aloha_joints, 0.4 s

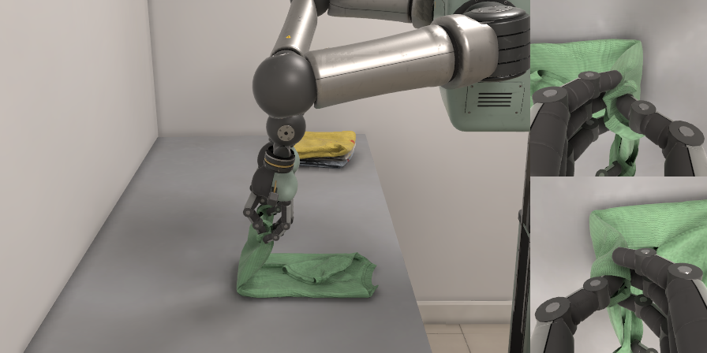R joints 96 21 -117 111 -61 -15 -4, 485 -64 147, 19 6 -98, -98 0 -19, 0, tips 0 -6 142, 23 4 144, 0 12 147, -23 3 144. L joints 85 27 -103 113 -72 -22 -7, 477 72 147, 21 -7 -98, 98 0 21, 4, tips 0 7 142, 23 -6 144, 0 -14 147, -23 -7 145. Torso joints 840. Base. Camera 277 1463 763, 13 -93 -33, -99 -13 -3
[1.478, 0.478, -1.797, 1.967, -1.256, -0.384, -0.128, 0.03, 0.000, 0.007, 0.142, 0.023, -0.006, 0.144, 0.000, -0.014, 0.147, -0.023, -0.007, 0.145, 1.675, 0.375, -2.041, 1.939, -1.060, -0.256, -0.061, 0.00, 0.000, -0.006, 0.142, 0.023, 0.004, 0.144, 0.000, 0.012, 0.147, -0.023, 0.003, 0.144, 0.840, 0.000, 0.000, 0.000]

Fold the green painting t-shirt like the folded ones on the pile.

[1.474, 0.474, -1.798, 1.937, -1.246, -0.374, -0.153, 0.00, 0.000, 0.000, 0.139, 0.023, -0.005, 0.143, 0.000, -0.005, 0.144, -0.023, -0.004, 0.144, 1.669, 0.371, -2.043, 1.909, -1.051, -0.243, -0.084, 0.00, 0.000, 0.001, 0.139, 0.023, 0.004, 0.143, 0.000, 0.002, 0.143, -0.023, 0.002, 0.144, 0.840, -0.092, 0.000, 0.000]
